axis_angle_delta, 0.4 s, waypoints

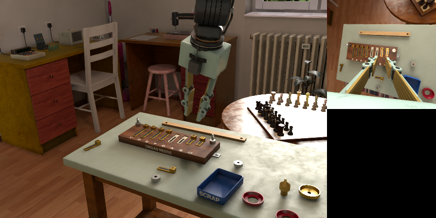R 597 -493 923, 25 -19 -95, -97 -1 -25, 32. Base. Camera 147 381 1326, 51 -78 -37, -85 -53 -4

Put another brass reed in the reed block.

position: 0.7 9.6 -0.7; rotation: -0.99 0.08 0.10 19.0
base: 0.0 0.0 0.0
